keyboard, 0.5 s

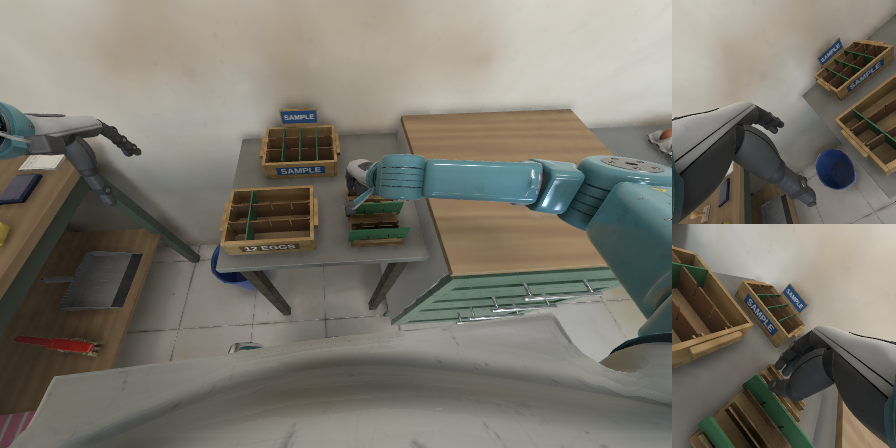R 50 473 370, -4 100 9, -32 -10 94, 16, tips 16 31 125, 21 63 125, 4 63 126. L -379 313 292, 0 100 0, 12 0 -99, 96, tips 15 12 123, 21 -106 124, 4 -106 125. Camera 517, 0 86 51, 100 0 0

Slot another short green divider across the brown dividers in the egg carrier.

R> d47 f18 w4 e13
